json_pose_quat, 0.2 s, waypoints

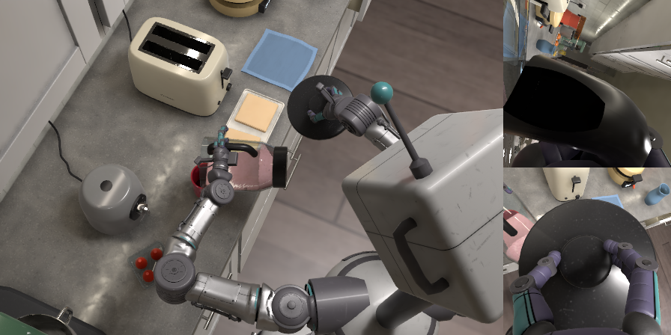R 434 70 421, 62 25 -74, 65 -70 30, 41, tips 0 -30 96, 8 20 96, -8 26 97. L 469 272 275, 98 -20 1, 6 31 95, 0, tips 0 -4 90, 8 25 29, -8 26 29. Camera -180 317 1519, 40 -7 -92, -11 -99 3
{"right": {"position": [0.434, 0.070, 0.421], "rotation": [0.016, 0.849, 0.389, 0.357], "gripper": 0.041, "thumb": [0.000, -0.030, 0.096], "index": [0.008, 0.020, 0.096], "middle": [-0.008, 0.026, 0.097]}, "left": {"position": [0.469, 0.272, 0.275], "rotation": [0.616, 0.468, 0.526, 0.353], "gripper": 0.000, "thumb": [0.000, -0.004, 0.090], "index": [0.008, 0.025, 0.029], "middle": [-0.008, 0.026, 0.029]}}

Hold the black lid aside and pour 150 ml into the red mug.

{"right": {"position": [0.433, 0.070, 0.422], "gripper": 0.027, "thumb": [0.000, -0.011, 0.092], "index": [0.008, 0.007, 0.093], "middle": [-0.008, 0.007, 0.092]}, "left": {"position": [0.469, 0.276, 0.277], "rotation": [0.618, 0.461, 0.541, 0.338], "thumb": [0.000, -0.006, 0.089], "index": [0.008, -0.008, 0.013], "middle": [-0.008, -0.009, 0.013]}}
